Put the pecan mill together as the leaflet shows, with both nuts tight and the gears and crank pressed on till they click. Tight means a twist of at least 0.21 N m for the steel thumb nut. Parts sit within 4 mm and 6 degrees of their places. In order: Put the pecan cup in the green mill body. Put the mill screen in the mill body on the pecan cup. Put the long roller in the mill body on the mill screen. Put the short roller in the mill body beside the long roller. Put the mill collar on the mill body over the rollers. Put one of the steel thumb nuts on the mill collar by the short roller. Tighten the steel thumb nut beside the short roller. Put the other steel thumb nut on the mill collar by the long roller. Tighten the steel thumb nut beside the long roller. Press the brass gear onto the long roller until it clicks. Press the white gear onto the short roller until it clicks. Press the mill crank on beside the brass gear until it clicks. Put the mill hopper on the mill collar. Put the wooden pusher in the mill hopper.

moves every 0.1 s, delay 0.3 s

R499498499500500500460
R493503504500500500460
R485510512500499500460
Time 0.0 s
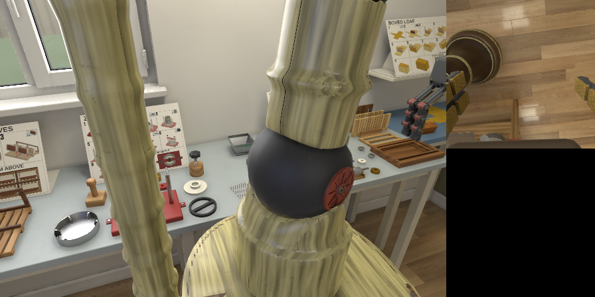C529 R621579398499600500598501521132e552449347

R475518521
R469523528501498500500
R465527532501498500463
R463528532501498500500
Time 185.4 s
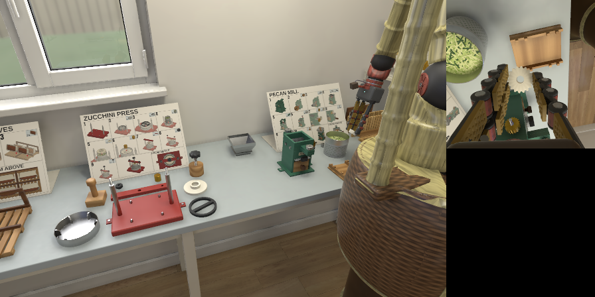C529 R632628515471595486516490402031e640471473

R469505510498498521500
R467508512498498522500
R467511512498499522500
R467513512498499521500
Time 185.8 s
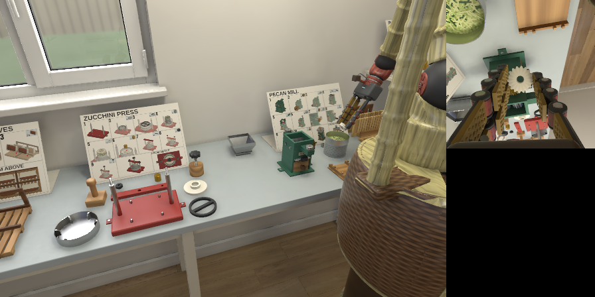C529 R622624518446582479523490403031e645478479

R470515510498500521500
R474517509498500521500
R482522505499500520500
R489527501499500518500
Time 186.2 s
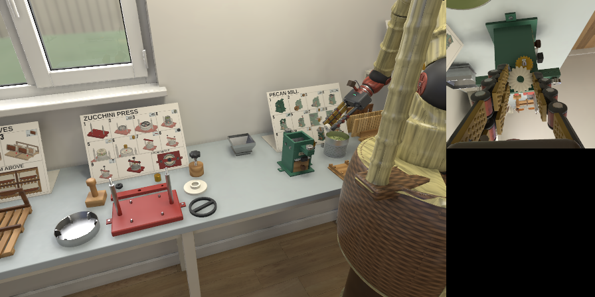C529 R609628524426562474528493404031e647494491

R492528498499501514500
R490526496500501508500
R491516496
R494506496
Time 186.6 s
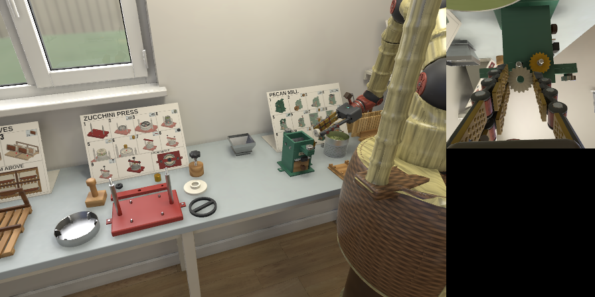C529 R601638526413539471531498405031e650516501

hold
R500499499500500500500
hold
hold
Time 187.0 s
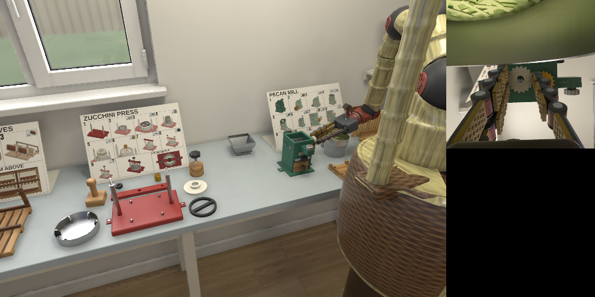C529 R598645525410532471530500405031e650526503

R496496498
R492492497500502501500
R490492496
R490495496
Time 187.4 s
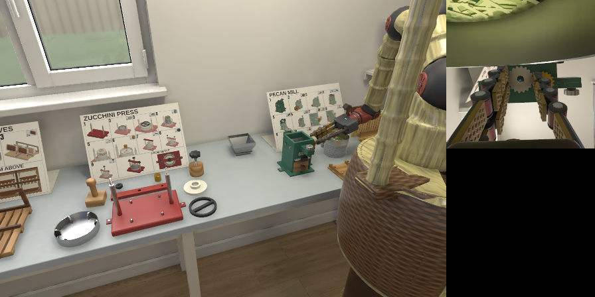C529 R598645526410532471530500405031e650527503

R492497497
R494498498
R496499498
R497499498
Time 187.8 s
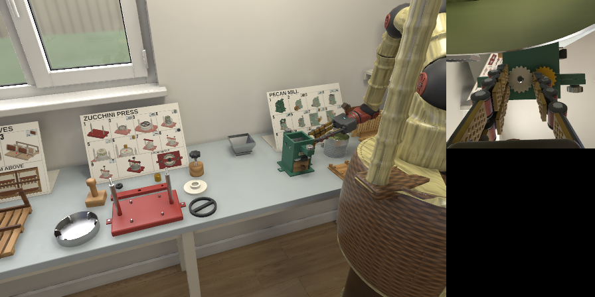C529 R595643524409531473529500404031e649524503

hold
R498498499
hold
R499498498
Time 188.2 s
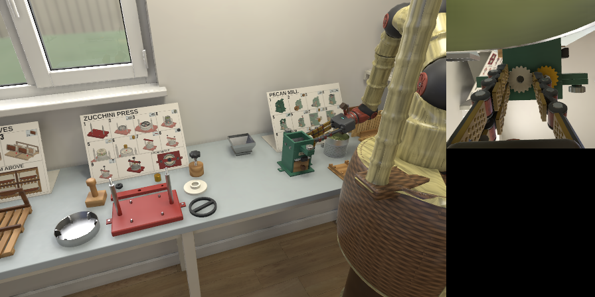C529 R594643524409531473529500404031e648524503

R498499497
R495499497
hold
hold
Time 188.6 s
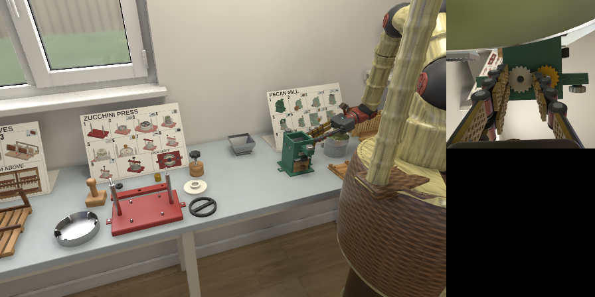C529 R593643524409531473529500404031e647524503

hold
R499498499500500500510
R499498499500500500508
hold
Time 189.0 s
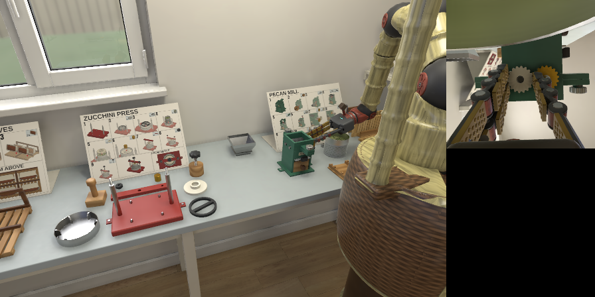C529 R592643524409531473529500404031e647524503

R499499498
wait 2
R501498499
R508498503
R514497506501500500475
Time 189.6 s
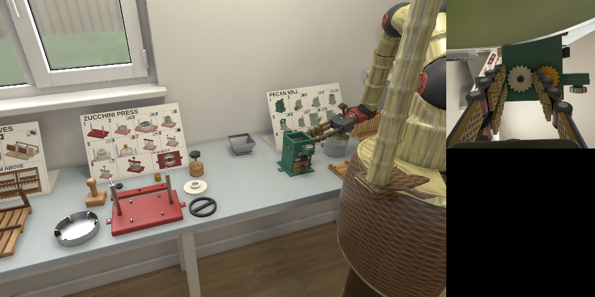C529 R592643524409531473529500404039e647524503

hold
R503498501
hold
hold
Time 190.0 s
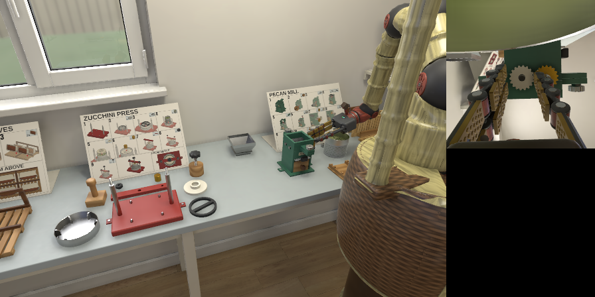C529 R596643526409531473529501404033e649525503

hold
R498498499
R495498498
R491498496
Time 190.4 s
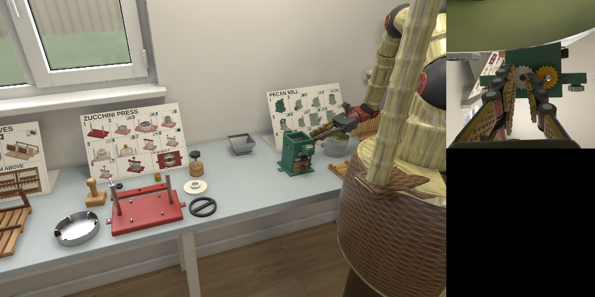C529 R596643526409531473529501404014e649525503

R489498496
R490498496
R492499497
R494499497
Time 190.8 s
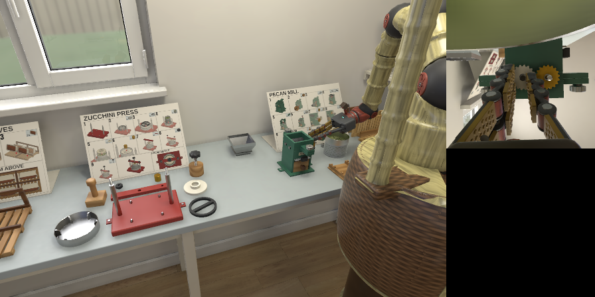C529 R594643525409531473529501404014e648524503

R495499497
R494499497
hold
hold
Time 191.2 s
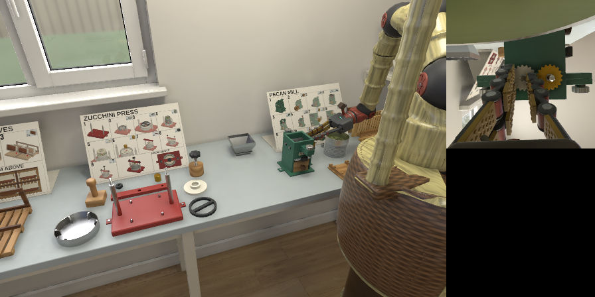C529 R592643525409531473529501404014e646524503

R510499501
R523498505501500499522
R524492506506498497500
R515485503512495494500
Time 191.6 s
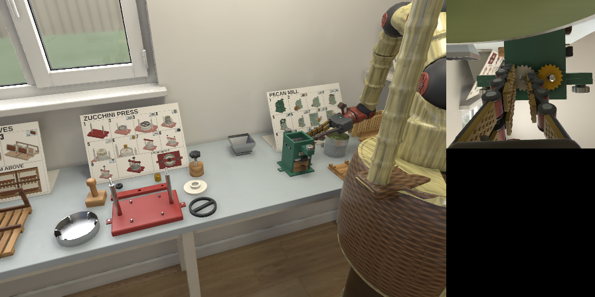C529 R592643525409531473529501404014e646523503

R505480500516493491500
R500480499517492490500
R500482500516491491500
R502486503516490491500
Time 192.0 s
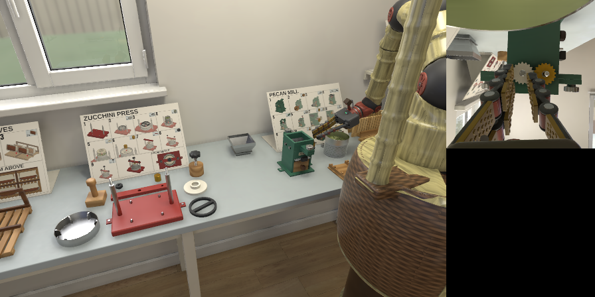C529 R599640527412539473533510406020e650519501

R504489507515489491500
R505493510515489491500
R506497512514489491500
R507500513514488490500
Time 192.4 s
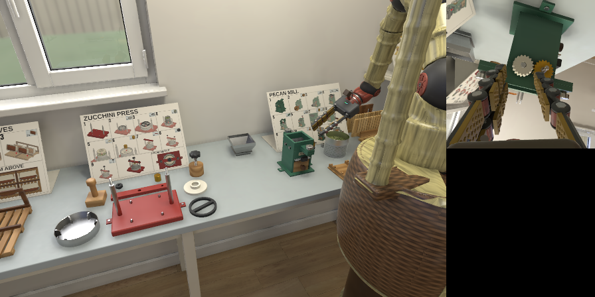C529 R600633528421556474547526416036e645504496

R508501515513487490500
R508501516513487490500
R508502516512487491500
R508502516512486491500
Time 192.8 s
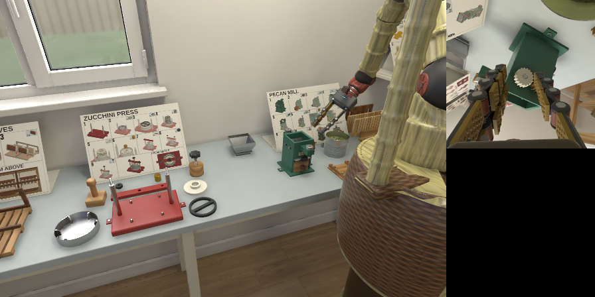C529 R603633534434570475563535431036e640497493

R508502516511486490500
R509502517511485490500
R509502516510485490500
R508502515509485490500
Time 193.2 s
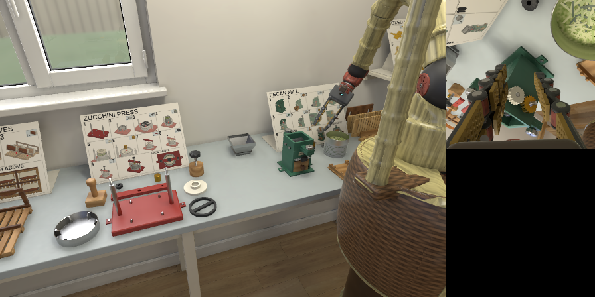C529 R606635541448582476580537452036e636494493

R508501516508484489500
R509502516508484489500
R509502516507484490500
R509502515506483490500
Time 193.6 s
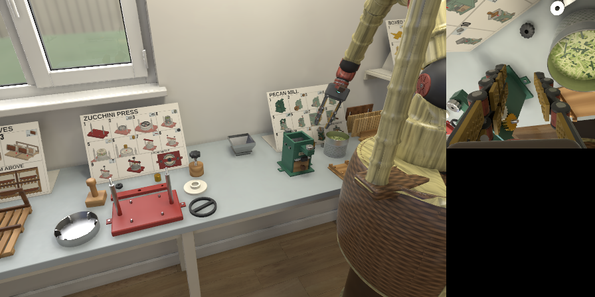C529 R610636548464591479592530475036e631493493

R509502515505483489500
R509502516505483489500
R508501516504483489500
R509504515503484490500
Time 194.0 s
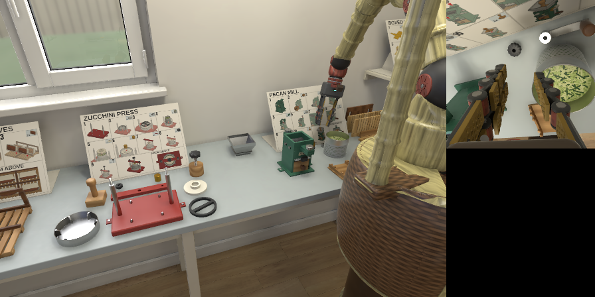C529 R614638555482597481598518501036e626494494

R507516509502487492500
R506529503501491494500
R504533496
R502527496501499499500
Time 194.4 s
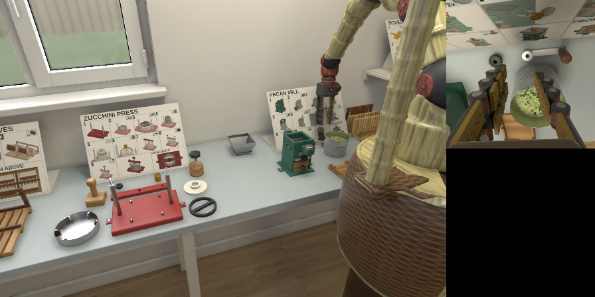C529 R617640562500599484597504525036e621497496

R501514496
hold
hold
hold
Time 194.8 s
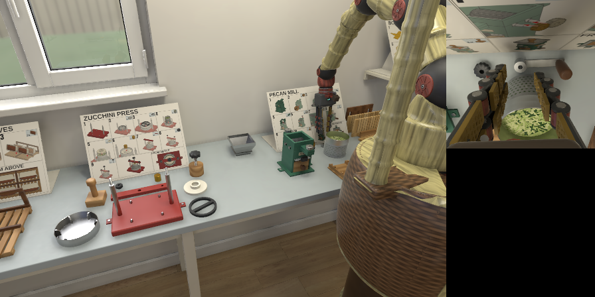C529 R618653562505599485595500530036e619505500

hold
R501511498
R502522496
R503528493
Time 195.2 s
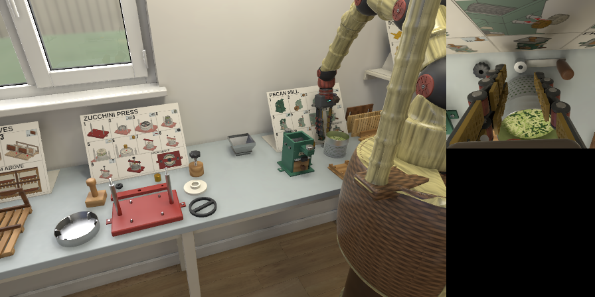C529 R618653561505599485595500530036e619506500

R502523495
R501519496
R501516496
R501510497
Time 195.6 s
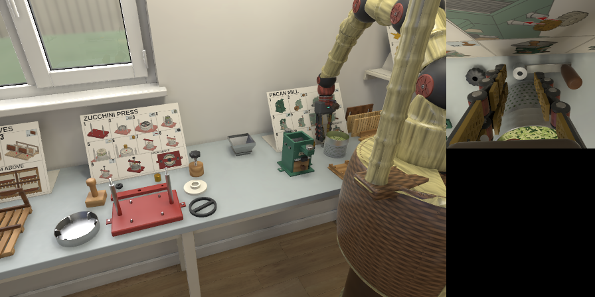C529 R619662560505599485595500530036e619511502

hold
hold
R500498498500500500476
hold
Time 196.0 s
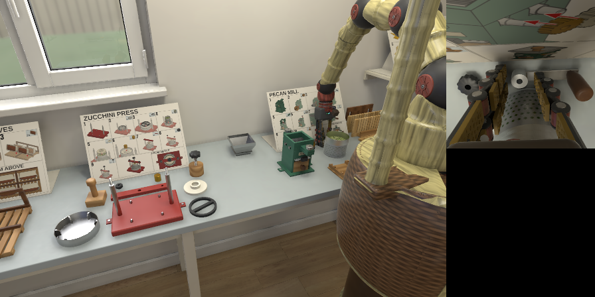C529 R619668559505599485595500530036e619516504

hold
hold
hold
R500498499
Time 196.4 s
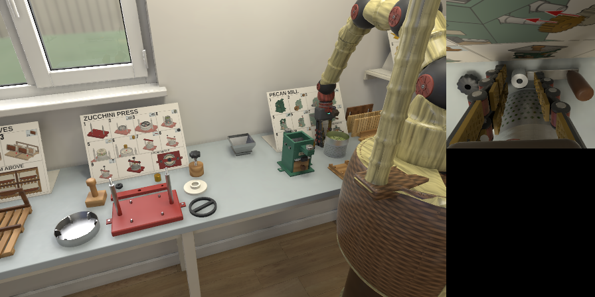C529 R619668559505599485595500530035e619516504

hold
hold
hold
R500498499500500500490
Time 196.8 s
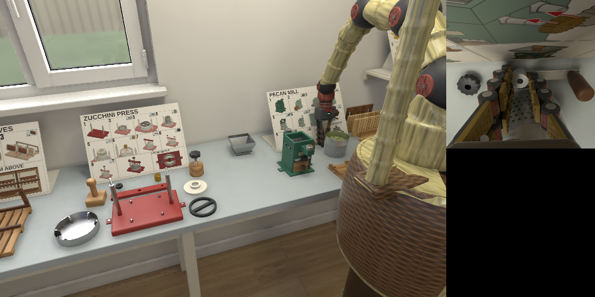C529 R619668559505599485595500530020e619516504

hold
hold
hold
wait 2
R499488503
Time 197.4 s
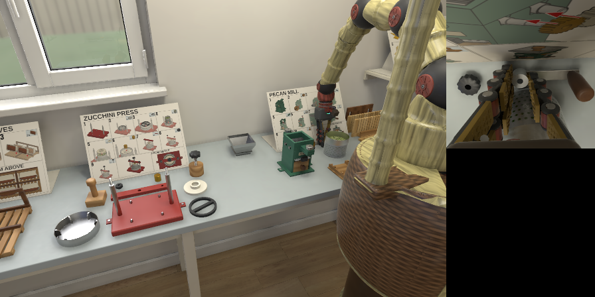C529 R619668559505599485595500530019e619516504

R500479507
R506475511501499500500
R515480511
R528487512500498500500
R538495511500497500500
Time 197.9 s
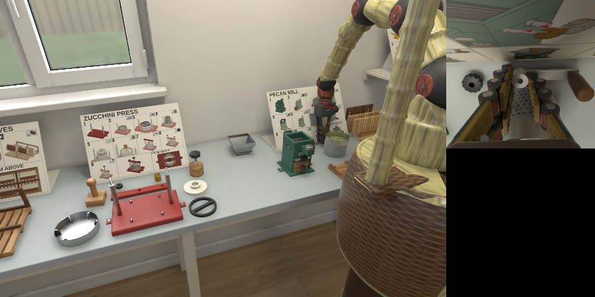C529 R619663561505599485595500530019e619514503

R542500508500496500500
R541501504500496499500
R536503496500495499500
R530506489501494499500
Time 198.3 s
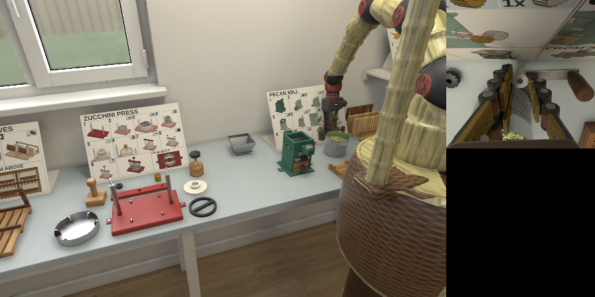C529 R631659566505599485594501533019e625513504

R521508488501494499500
R514510491500496499500
R507512496
R502513498
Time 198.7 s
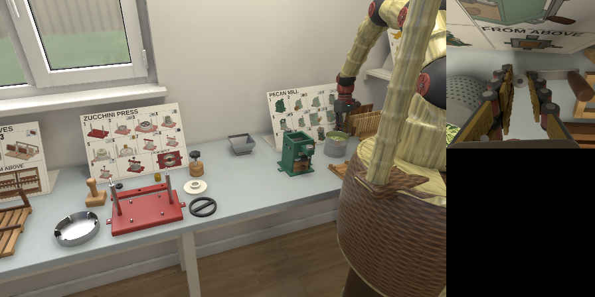C529 R645662565506599486591501540019e634515504

R499507499
R499501498
hold
hold
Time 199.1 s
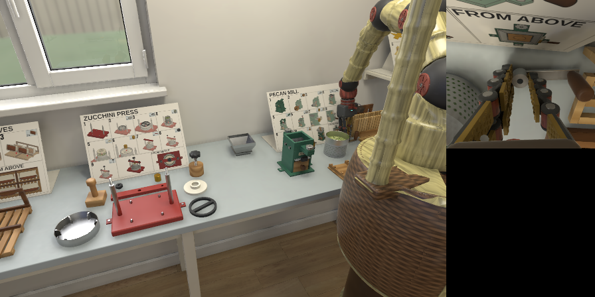C529 R648668564507599485590500543019e636519505

hold
hold
hold
R498498499
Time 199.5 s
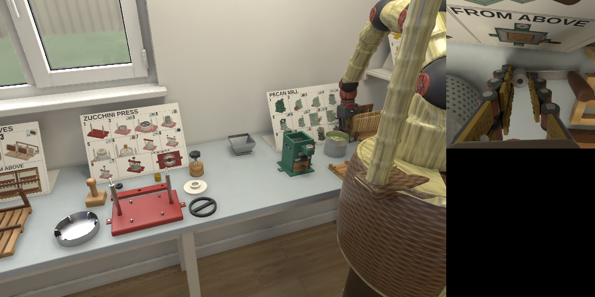C529 R648668564507599486590500543019e636519505

hold
hold
hold
R500498499500500500514
hold
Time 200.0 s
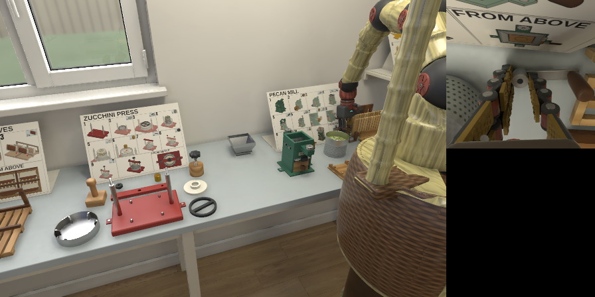C529 R648668564507599486590500543019e636519505

hold
hold
hold
hold
hold
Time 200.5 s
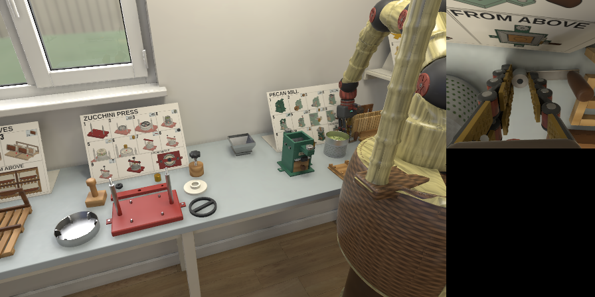C529 R648668564506599485590500543023e636519505

hold
R499498498503500501500
R499498498507500502500
R500498497511500504500
R500498497514500506500
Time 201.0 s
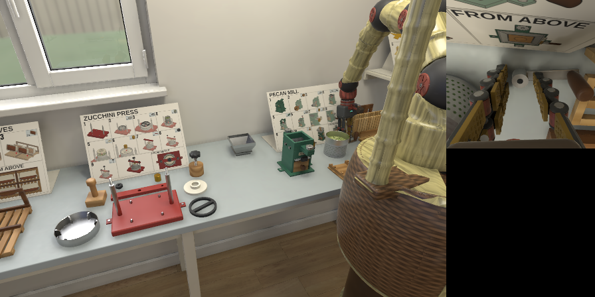C529 R648668564507599485590500543034e636519505

R500498497515500507500
R500497497516500508500
R501497497516500508500e514493490
R501498497515500507500
